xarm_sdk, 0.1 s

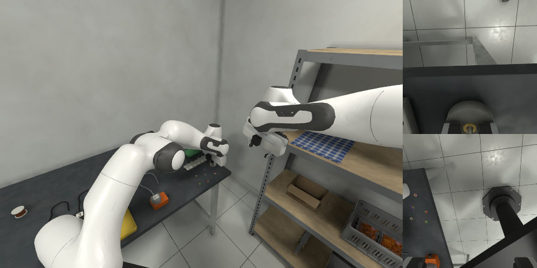R 548 -128 310, 0 9 -100, -73 -68 -6, 80. L 761 95 22, 0 0 -100, -67 -74 0, 16. Camera -75 17 739, 85 16 -51, 19 -98 0
right.set_servo_cartesian([548.4, -127.8, 310.1, -176.4, 3.7, -46.9])
right.set_gripper_position(850)
left.set_servo_cartesian([761.0, 95.3, 22.5, -179.9, 0.1, -42.0])
left.set_gripper_position(167)

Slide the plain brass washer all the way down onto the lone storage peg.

right.set_servo_cartesian([548.3, -127.9, 310.1, -176.4, 3.7, -46.9])
left.set_servo_cartesian([761.0, 95.4, 26.5, -179.9, 0.1, -42.5])
left.set_gripper_position(422)
